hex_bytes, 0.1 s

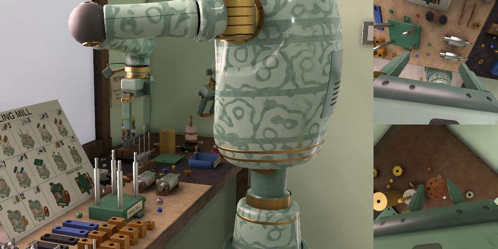R 79 348 2099, -30 87 40, 81 0 59, 48. L -133 270 1459, -1 100 0, 35 1 93, 110. Base. Camera 491, 0 19 98, 100 -1 0

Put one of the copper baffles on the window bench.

79E8948D28067F28019EC800800800800800800000800800800
